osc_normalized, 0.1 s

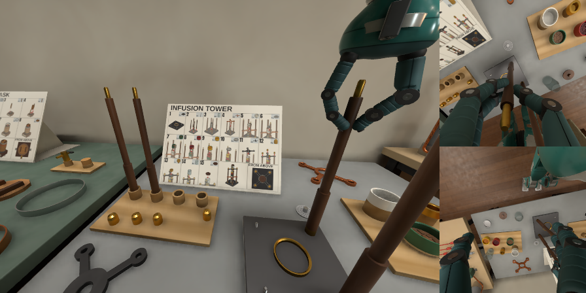R 249 -302 1164, 0 -1 -100, 0 100 -1, 126, tips 0 -75 146, 12 74 147, -12 74 147. L 473 -118 1021, 0 0 -100, -39 -92 0, 3, tips 0 7 144, 12 -14 146, -12 -12 146. Base. Head 15 23. Camera 197 25 1074, 89 24 -39, 27 -96 0

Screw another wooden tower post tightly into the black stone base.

[0.000, 0.000, 0.000, 0.000, 0.000, 0.000, -1.00, 0.000, 0.000, 0.000, 0.000, 0.000, 0.000, 0.000, 0.000, 0.000, -0.007, 0.002, -0.006, 0.003, 0.000, -0.164, 1.00, 0.000, -0.013, -0.013, 0.000, 0.013, -0.013, 0.000, 0.012, -0.006, 0.000, 0.000, 0.000, 0.000, 0.000]
